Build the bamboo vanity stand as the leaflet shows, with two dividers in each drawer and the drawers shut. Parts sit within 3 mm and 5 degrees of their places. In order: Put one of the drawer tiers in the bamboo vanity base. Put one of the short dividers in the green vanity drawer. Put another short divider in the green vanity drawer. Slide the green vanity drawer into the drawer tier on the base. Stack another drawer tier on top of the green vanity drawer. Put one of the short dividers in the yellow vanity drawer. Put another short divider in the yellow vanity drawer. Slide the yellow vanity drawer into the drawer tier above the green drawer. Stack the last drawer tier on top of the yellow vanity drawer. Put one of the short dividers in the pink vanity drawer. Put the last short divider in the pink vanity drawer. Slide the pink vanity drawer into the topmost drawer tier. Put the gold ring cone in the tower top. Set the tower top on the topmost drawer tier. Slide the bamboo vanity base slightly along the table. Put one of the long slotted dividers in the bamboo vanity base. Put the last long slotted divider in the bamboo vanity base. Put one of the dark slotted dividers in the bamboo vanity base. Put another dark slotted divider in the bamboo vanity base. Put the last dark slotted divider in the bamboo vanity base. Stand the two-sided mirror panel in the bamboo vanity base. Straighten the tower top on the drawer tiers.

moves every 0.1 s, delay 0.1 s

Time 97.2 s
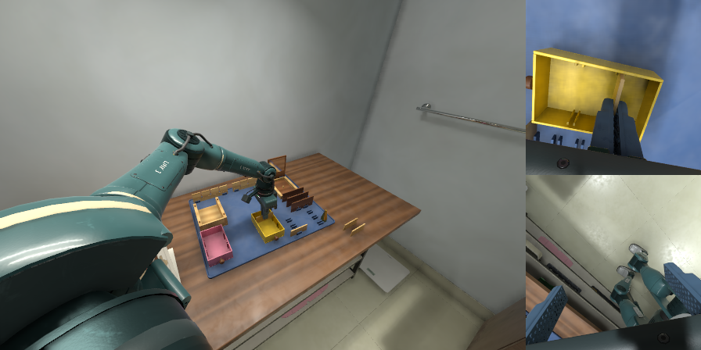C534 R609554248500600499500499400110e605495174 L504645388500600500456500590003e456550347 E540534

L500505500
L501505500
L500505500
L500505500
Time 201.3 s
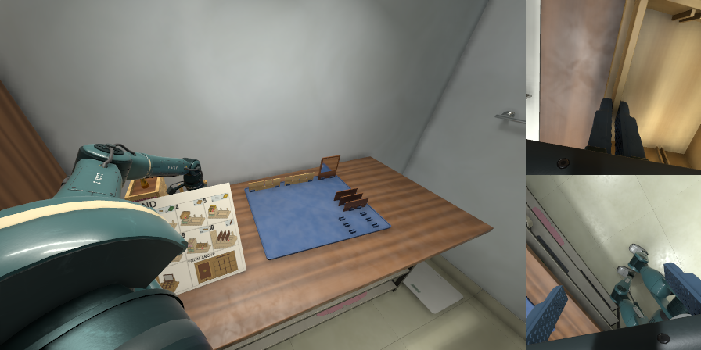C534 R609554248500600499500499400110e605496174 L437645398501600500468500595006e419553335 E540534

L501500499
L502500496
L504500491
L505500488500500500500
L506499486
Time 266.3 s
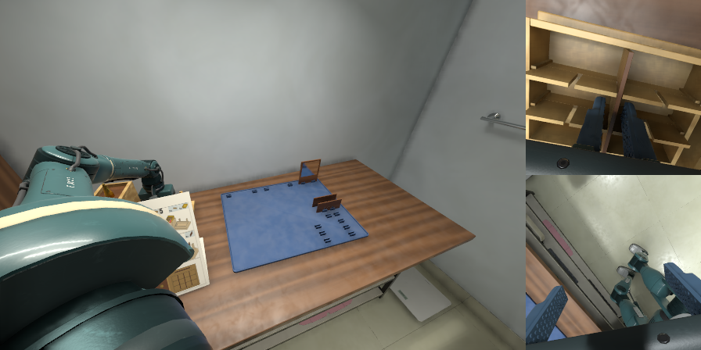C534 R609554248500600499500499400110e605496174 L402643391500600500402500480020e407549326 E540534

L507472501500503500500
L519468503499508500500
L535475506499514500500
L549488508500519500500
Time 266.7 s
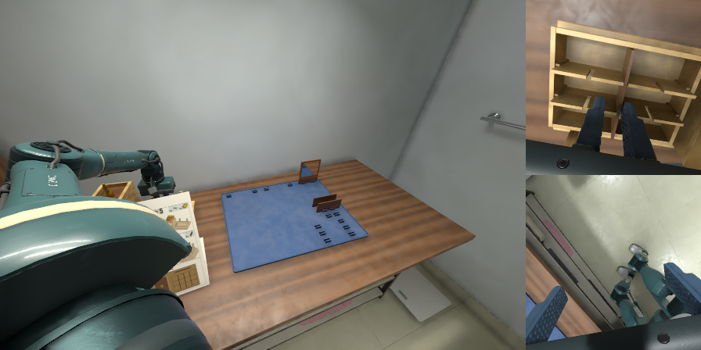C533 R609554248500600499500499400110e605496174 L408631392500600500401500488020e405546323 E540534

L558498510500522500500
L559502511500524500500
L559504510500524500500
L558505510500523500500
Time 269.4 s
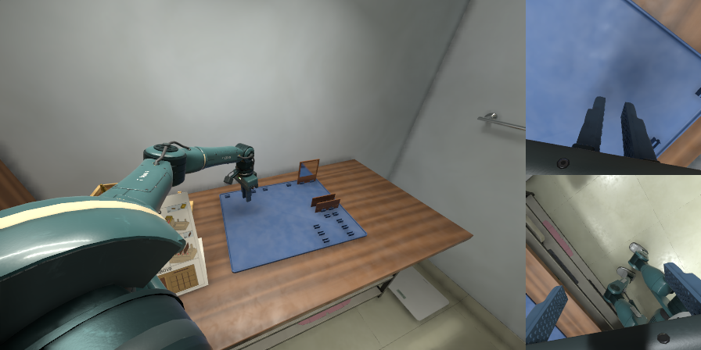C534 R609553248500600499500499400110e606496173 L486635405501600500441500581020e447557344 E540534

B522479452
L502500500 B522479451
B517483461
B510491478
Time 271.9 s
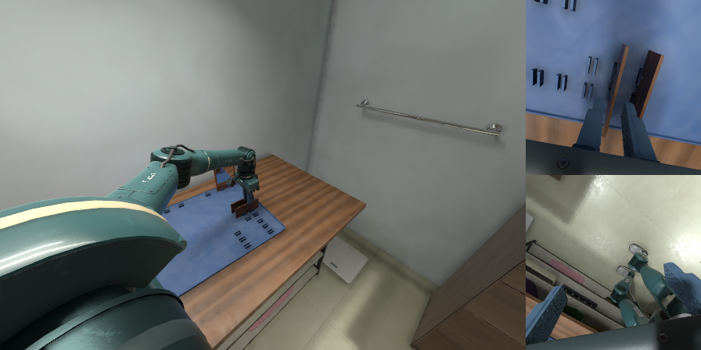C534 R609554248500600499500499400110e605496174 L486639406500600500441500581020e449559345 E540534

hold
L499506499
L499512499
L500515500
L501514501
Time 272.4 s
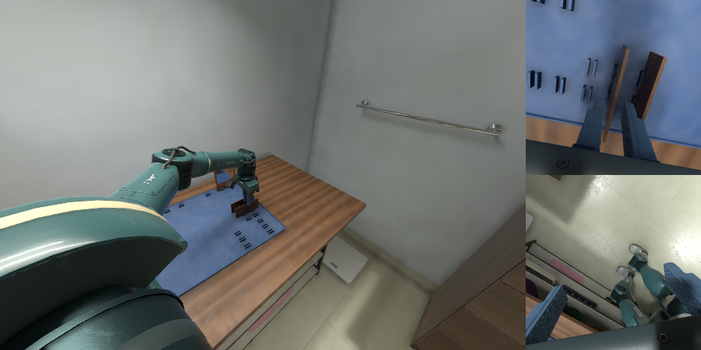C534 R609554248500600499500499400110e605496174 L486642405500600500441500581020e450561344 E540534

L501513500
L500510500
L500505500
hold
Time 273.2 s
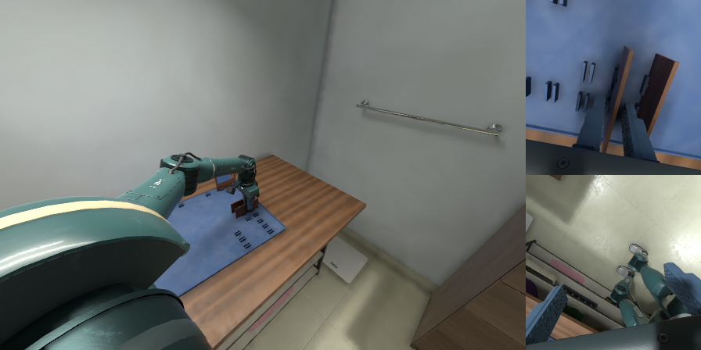C534 R609554248500600499500499400110e605496174 L486647405500600500441500581020e452564344 E540534

L500500500500500500480
hold
hold
hold
hold
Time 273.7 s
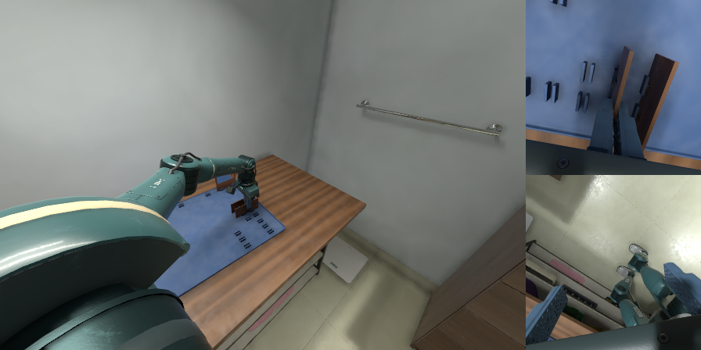C534 R609554248500600499500499400110e605496174 L486647405500600500441500581003e452564344 E540534

hold
L500495500
L500485500
L496472499500499500500
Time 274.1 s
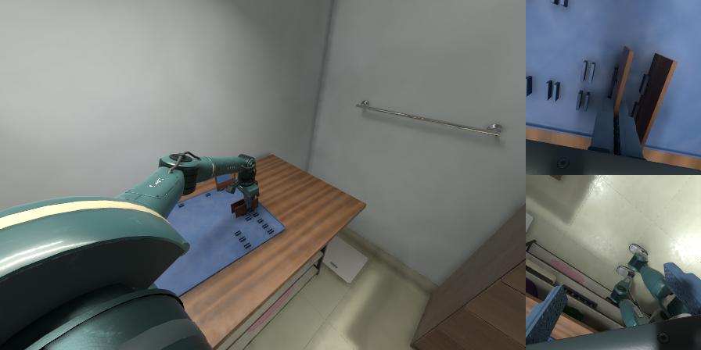C534 R609554248500600499500499400110e605496174 L486644405500600501441500581003e451562344 E540534

L490460498500496500500
L480457496500492500500
L468462494499488500500
L457473493499483500500
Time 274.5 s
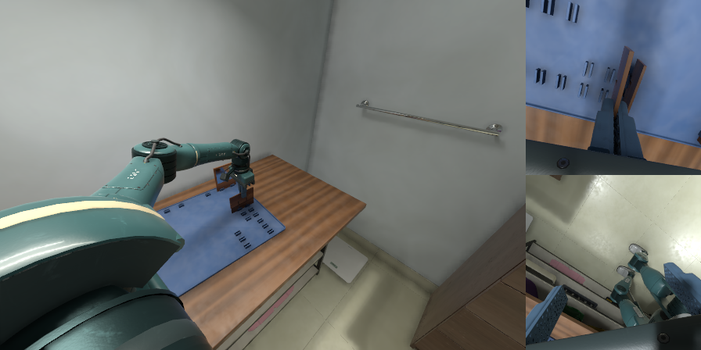C534 R609554248500600499500499400110e605496174 L477627404500600501432500573003e437553343 E540534

L449486491500480500500
L446494490500479500500
L445497491499479500500
L445497491499478500500
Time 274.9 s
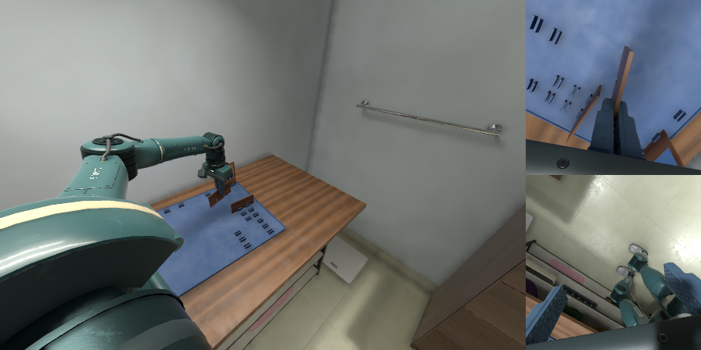C534 R609554248500600499500499400110e605496174 L454623400500600501412500548003e419549335 E540534

L446497490500478500500
L445496491500479500500
L445496491500479500500
L446497491500479500500
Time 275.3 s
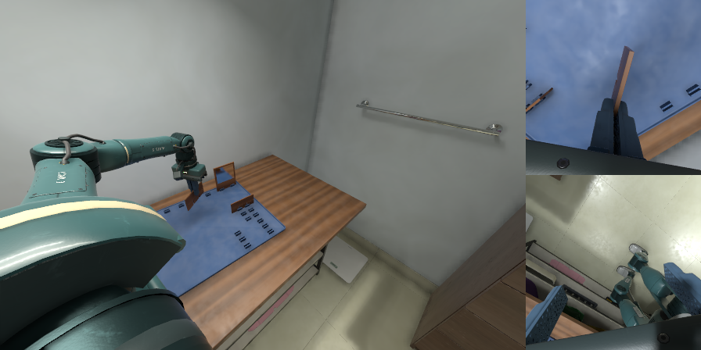C534 R609554248500600499500499400110e605496174 L426621396501600501401500513003e408546326 E540534

L448497491500479500500
L452497492500481501500
L460497493500485501500
L469498495500489500500
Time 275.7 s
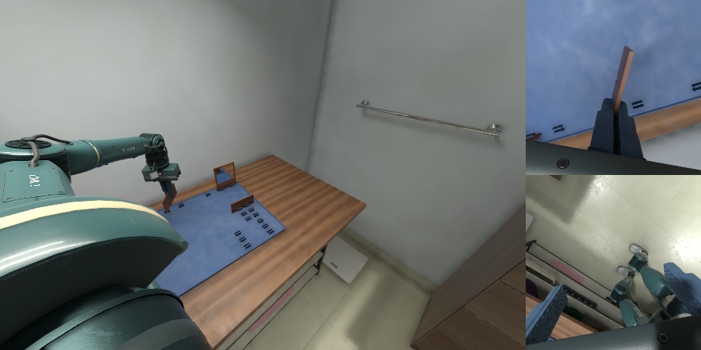C534 R609554248500600499500499400110e605496174 L408620393500600501401500488003e402544320 E540534

L478499497500492500500
L488500498500495500500
L495500499
hold
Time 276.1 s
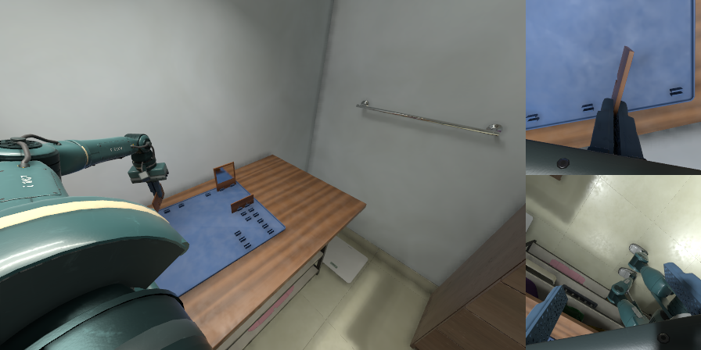C534 R609554248500600499500499400110e605496174 L402619392500600501402500480003e401543319 E540534

hold
B499500501
B492500511
B479499528
L498499499 B467499544
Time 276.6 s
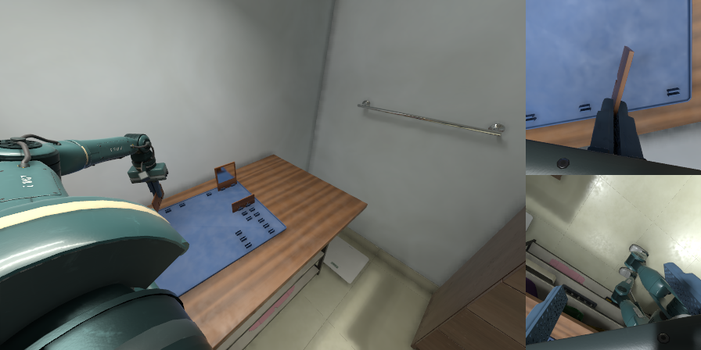C534 R609554248499600499500499400110e604496173 L402620391500600500402500480003e397543316 E540534

B462498551
B465498547
B474499534
B488500516
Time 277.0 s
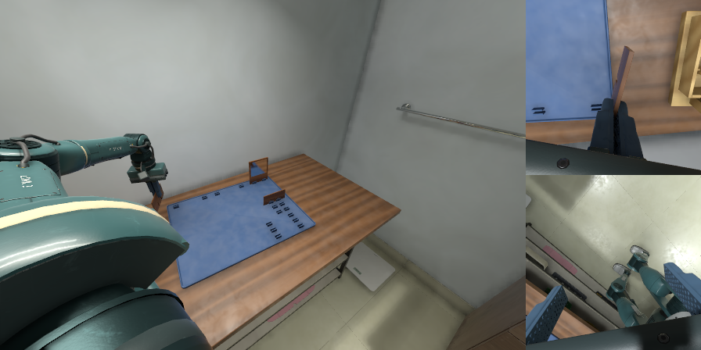C533 R609554248500600499500499400110e605496174 L402619392501600501402501480003e399543317 E540534

B493504512
B487512524
L498501500500499500500 B477519540
B471523549
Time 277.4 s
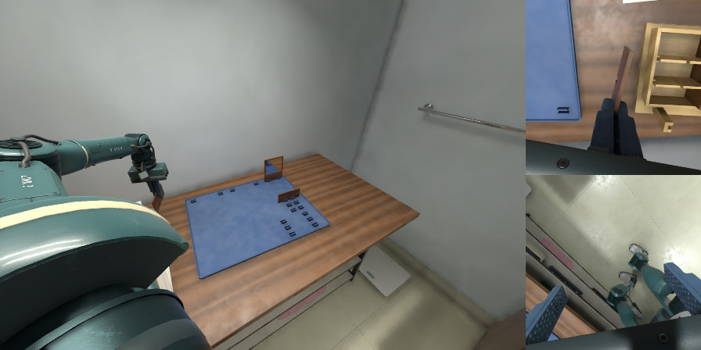C534 R609554248499600499500499400110e603496175 L401619392499600501402500480003e395543316 E540534

B471522548
B478517537
B489509519
hold
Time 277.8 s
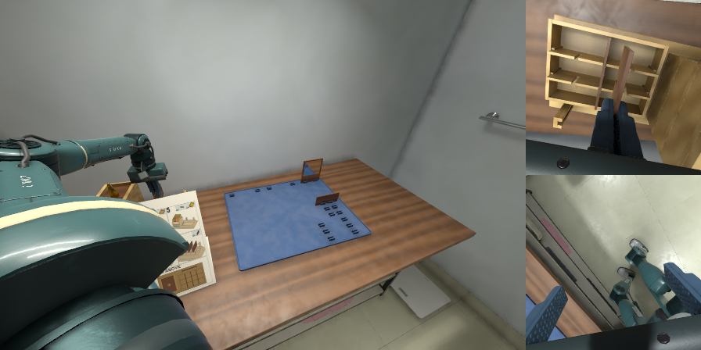C533 R609553248500600499500499400110e606496174 L402620392501600501402501479003e401543319 E540534

hold
hold
hold
L499500500
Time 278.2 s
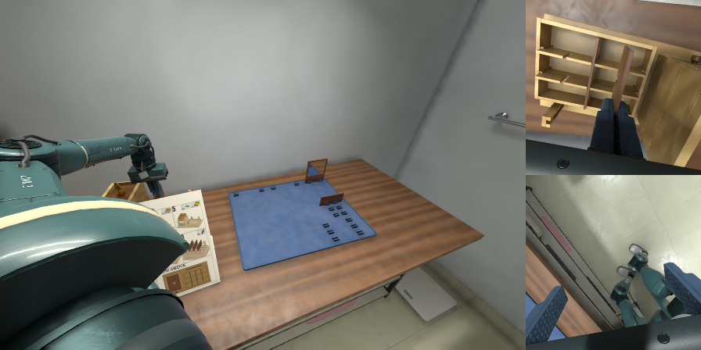C534 R609554248500600499500499400110e605496174 L402619392500600501402500479003e400543319 E540534

hold
hold
hold
L498508500
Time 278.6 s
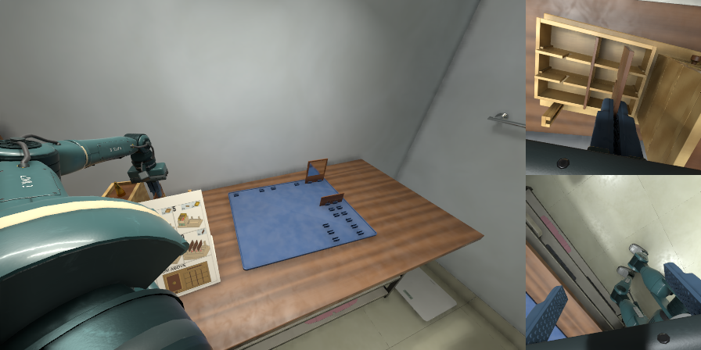C534 R609554248500600499500499400110e605496174 L402619392500600501402500479003e400543319 E540534

L496516499
L497518499
L499515500
L500508500
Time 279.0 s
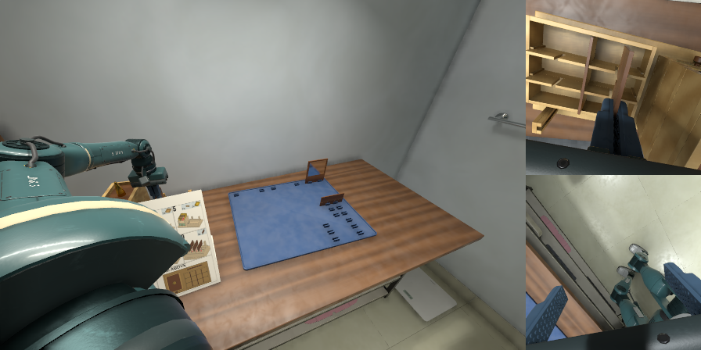C534 R609554248500600499500499400110e605496174 L401625392500600501402500479003e402544321 E540534

hold
hold
hold
hold
L501502500500501500500
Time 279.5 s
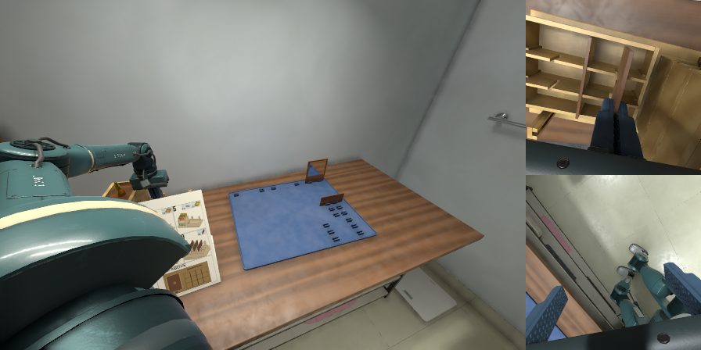C534 R609554248500600499500499400110e605496174 L401627391500600501402500479003e402544321 E540534

L501503500
L500504500
L500504500
L500504500
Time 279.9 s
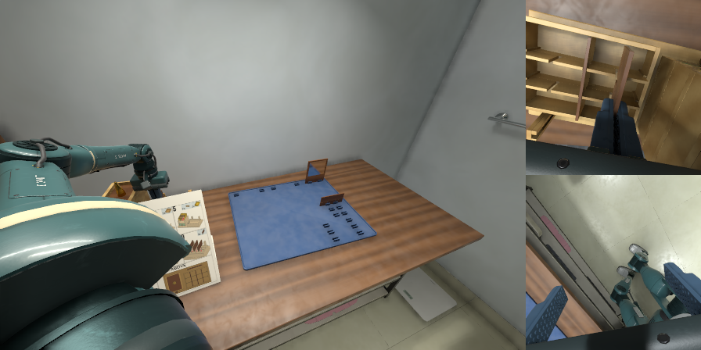C534 R609554248500600499500499400110e605496174 L401628391500600501402500480003e403545321 E540534

L500505500
L500505500
L500505500
L500505500
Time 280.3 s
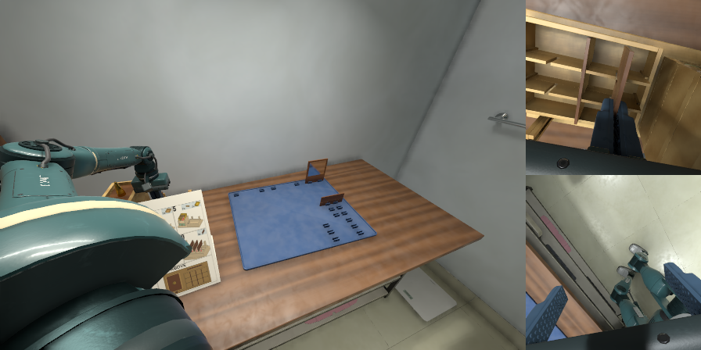C534 R609554248500600499500499400110e605496174 L401631392500600501402500480003e403545322 E540534

L500505500
L500505500
L500505500
L500505500
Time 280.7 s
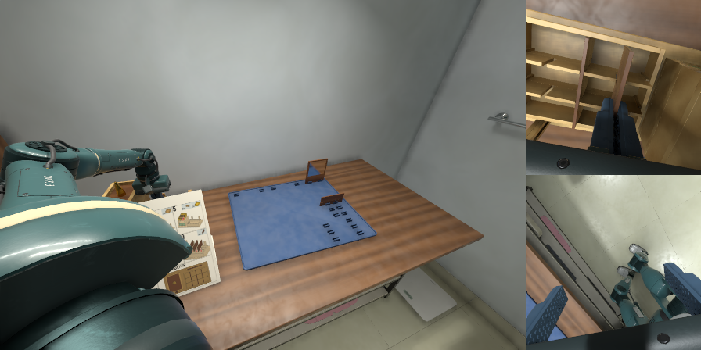C534 R609554248500600499500499400110e605496174 L401633392500600501402500480003e404546323 E540534

L500506500
L500506500
L500505500
L500505500
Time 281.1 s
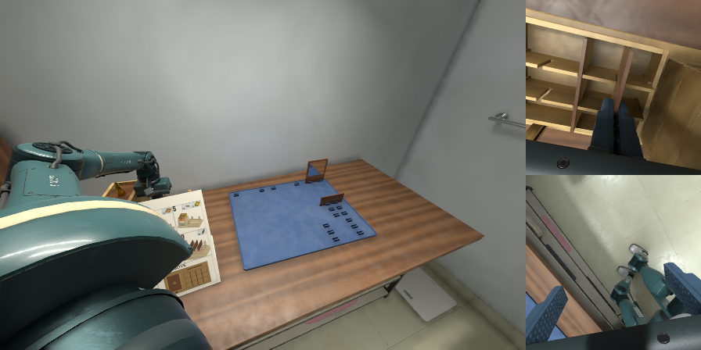C534 R609554248500600499500499400110e605496174 L401635392500600501402500480003e405547324 E540534

L500505500
L500505500
L500505500
L500505500
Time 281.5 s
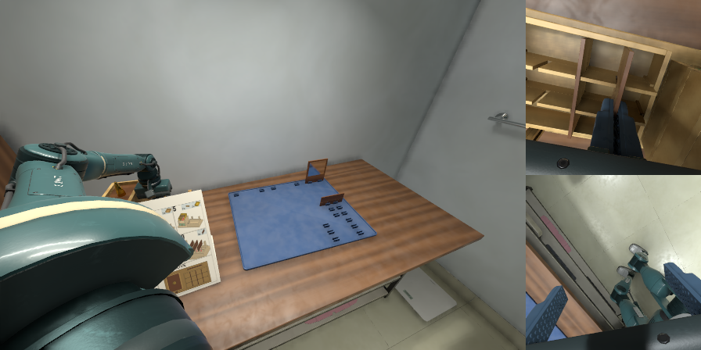C534 R609554248500600499500499400110e605496174 L401638392500600501402500480003e406548324 E540534

L500505500
L500505500
L500505500
L500505500
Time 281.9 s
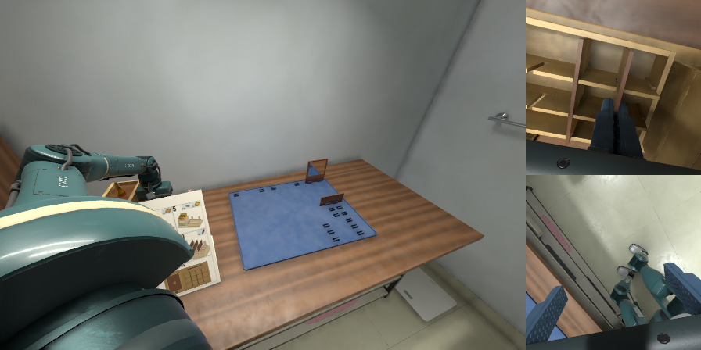C534 R609554248500600499500499400110e605496174 L401640392500600501402500480003e407549325 E540534

L500505500
L500506500
L500506500
L500505500
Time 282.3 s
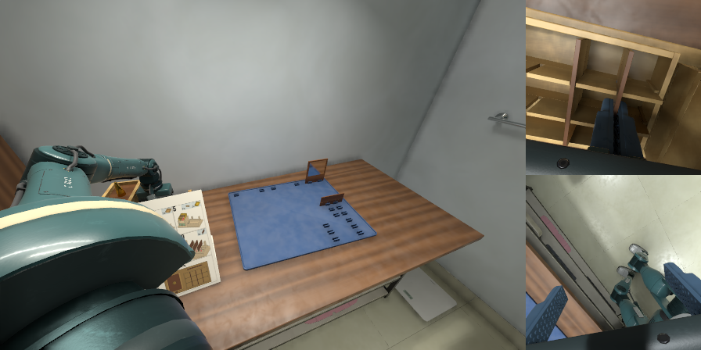C534 R609554248500600499500499400110e605496174 L401643392500600501402500480003e408550326 E540534

L500503500
hold
hold
L500502500499500500517
hold
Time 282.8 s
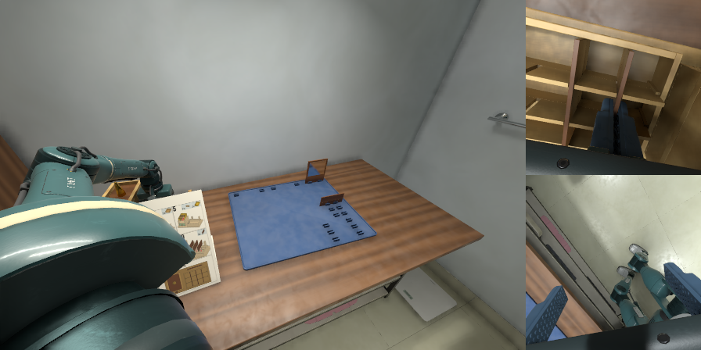C533 R609554248500600499500499400110e605496174 L401643392500600501402500480003e408550327 E540534

hold
hold
L500497500
L500488500
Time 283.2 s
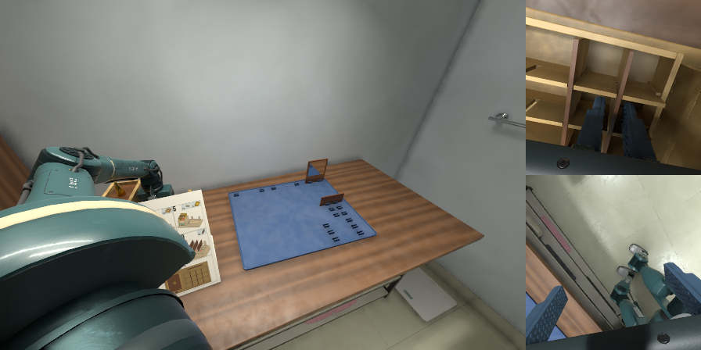C534 R609554248500600499500499400110e605496174 L401643392500600500402500480020e408550327 E540534

L503478501500502500500
L515470502500508500500
L530469503500516499500
L544480504500525500500
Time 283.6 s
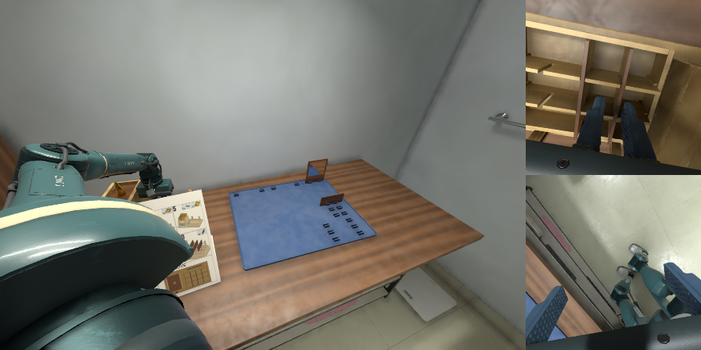C534 R609554248500600499500499400110e605496174 L406633392500600500401500489020e405546323 E540534

L555493506500531500500
L561500507500533500500
L560502507500533500500
L558505506500532500500
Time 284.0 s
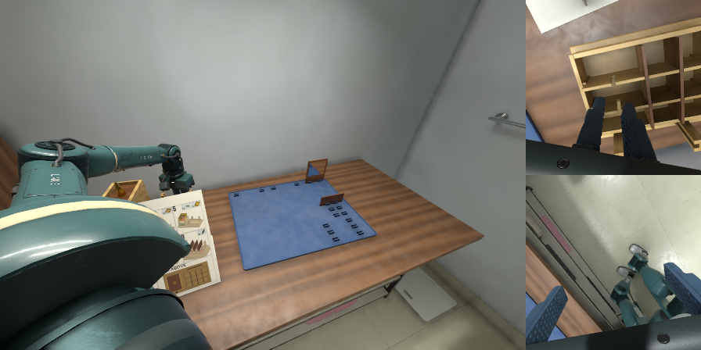C534 R609554248500600499500499400110e605496174 L430630395500600500407500536020e410548328 E540534

L556508506500531499500
L549510506500527499500e525507518
L539511505500522500500
L529508503500516500500
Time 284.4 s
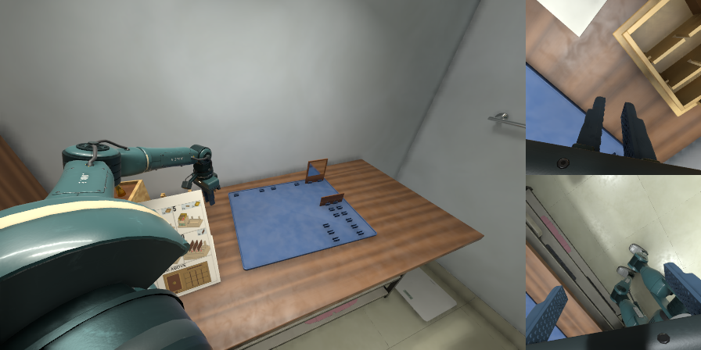C534 R609554248500600499500499400110e605496174 L453633397500600500431500572020e420552335 E540534

L519506501500510500500
L509503501500505500500
hold
hold
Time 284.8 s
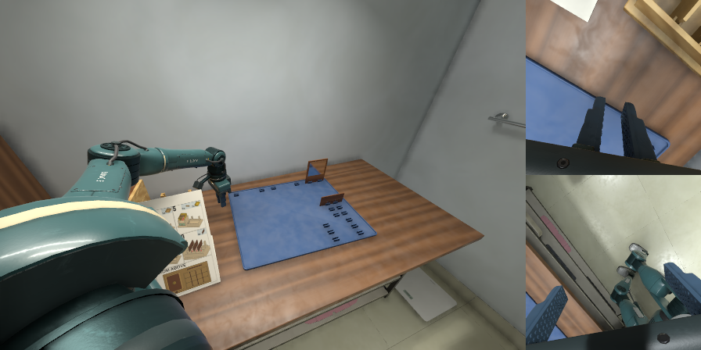C534 R609554248500600499500499400110e605496174 L460635398500600500442500581020e424553337 E540534

hold
B503498497
B512491489
B523483478
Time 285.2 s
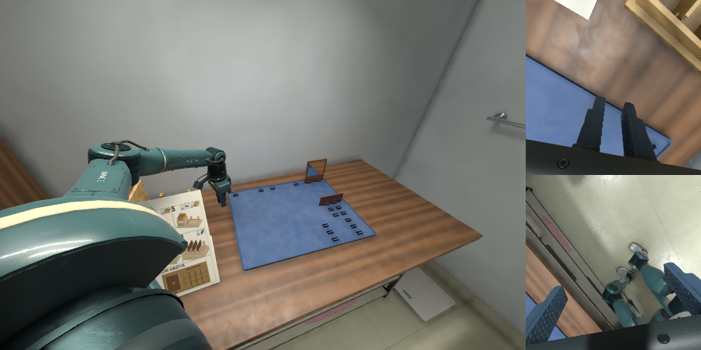C533 R609553248500600499500499400110e606496174 L461635398501600500441500581020e425553337 E540534

L503500500500500500500 B533476468
B538471463
B539470462
L500499500 B535473465
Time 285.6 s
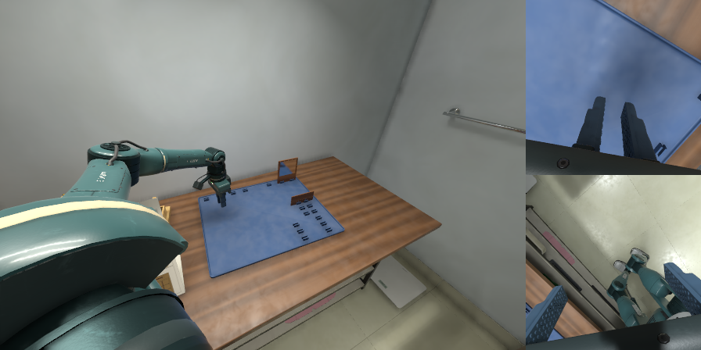C534 R609554248500600499500499400110e605496173 L460635397501600500441500581020e423553337 E540534

B528479473
B517487483
B507496492
B511499491
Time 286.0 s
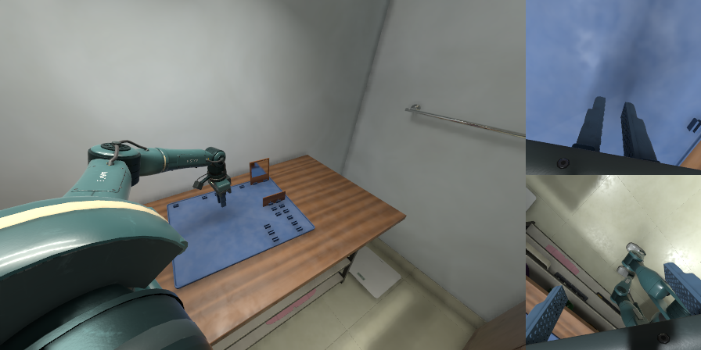C534 R609554248499600499500499400110e604496174 L460635398500600500441500581020e423553337 E540534

B525498481
B540494469
B550492461
B552492459
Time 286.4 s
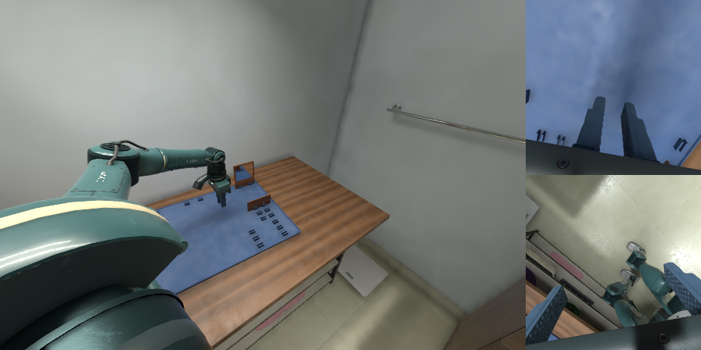C534 R609554248500600499500499400110e605496173 L460635398501600500441500581020e423553337 E540534

B547493463
B536494472
B520496484
hold
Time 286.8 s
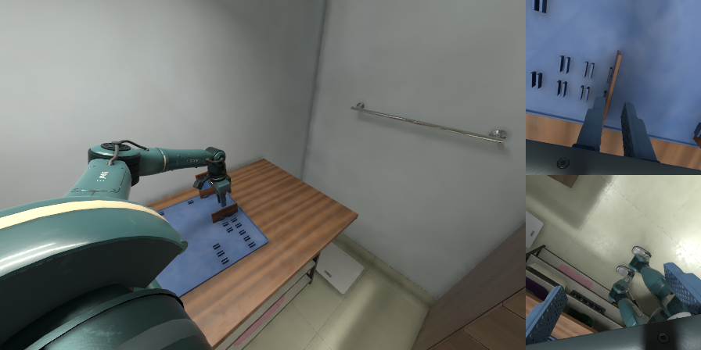C534 R609554248499600499500499400110e604496173 L460635397500600500441500581020e423553336 E540534

hold
hold
hold
hold
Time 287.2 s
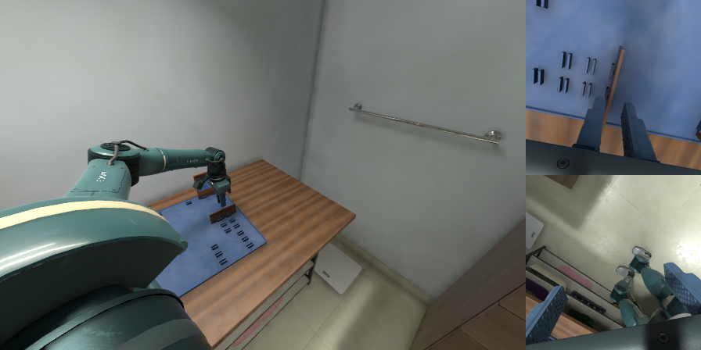C534 R609554248500600499500499400110e605496174 L460635398500600500441500581020e424553337 E540534

hold
hold
hold
hold
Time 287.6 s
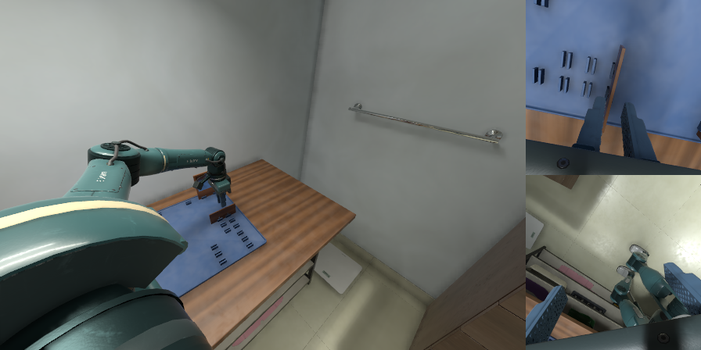C534 R609554248500600499500499400110e605496174 L460635398501600500441500581020e424553337 E540534

L502503500
L504507500500501500500
L503508500
L501507500
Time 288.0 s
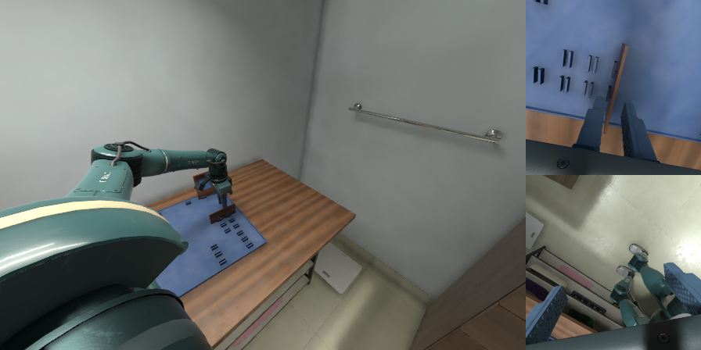C534 R609554248500600499500499400110e605496174 L461637398500600500442500582020e425554338 E540534

L500505500
hold
hold
hold
L500505499
